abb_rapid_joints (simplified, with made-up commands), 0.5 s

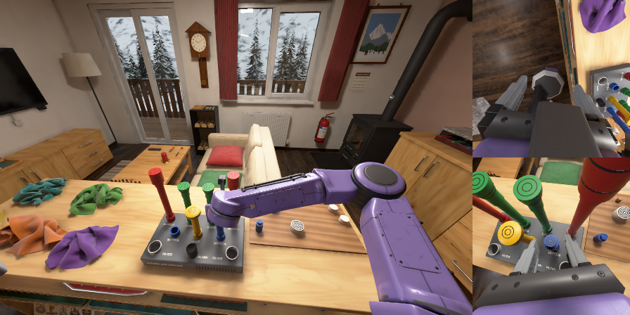R joints 108 35 75 120 36 90 62, 514 -60 238, 60 3 -80, 4 -100 0, 51. L joints 166 94 41 110 -13 -160 137, 381 464 330, 0 0 -100, 72 -69 0, 94. Torso joints 774. Base. Camera 136 -23 711, 81 -22 -54, -26 -97 0
T_ROB_R: MoveAbsJ [108.1,34.8,75.4,119.8,36.5,89.6,61.9], v10, fine, tool0;
T_ROB_R: g_MoveTo 51.3;
T_ROB_L: MoveAbsJ [166.4,93.7,41.0,110.0,-13.1,-160.0,136.8], v10, fine, tool0;
T_ROB_L: g_MoveTo 94.0;
Set_torso [773.8];
Set_base [0.0,0.0,0.0];

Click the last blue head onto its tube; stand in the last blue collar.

T_ROB_R: MoveAbsJ [110.8,48.1,74.1,128.1,38.6,88.9,56.9], v150, fine, tool0;
T_ROB_L: MoveAbsJ [166.4,93.6,41.0,110.0,-13.2,-159.9,136.7], v10, fine, tool0;
